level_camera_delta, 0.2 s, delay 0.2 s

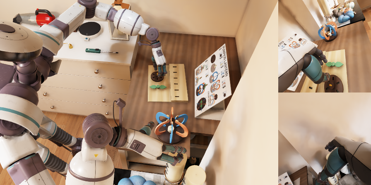R 71 726 368, 55 66 52, 67 2 -74, 119, tips 21 -14 152, 30 130 154, 6 130 155. L 97 1134 1072, 0 100 -2, -48 1 88, 42, tips 21 -27 153, 34 -89 155, 9 -89 154. Base. Camera 1253, -2 79 62, 100 3 0

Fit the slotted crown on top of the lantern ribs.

R500502500500500500500t500500500i500500500m500500500 L498540547501499500501t500500500i500500500m500500500
